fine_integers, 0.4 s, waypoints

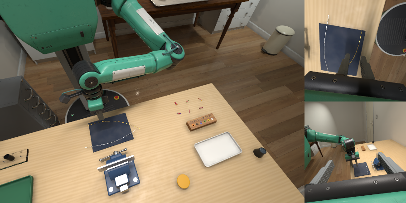R 436 -313 361, 23 97 -12, 97 -22 5, 110. L 473 9 71, 7 -4 -100, -98 17 -7, 26. Camera 864 7 632, -50 32 -80, 49 87 5
43550,-31300,36094,-14531,-12145,-13404,11000,47298,887,7092,-20007,23850,-1141,2625

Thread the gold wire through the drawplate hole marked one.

43549,-31280,36137,-14528,-12162,-13413,11000,47062,-1223,4177,-19427,24639,-78,2625
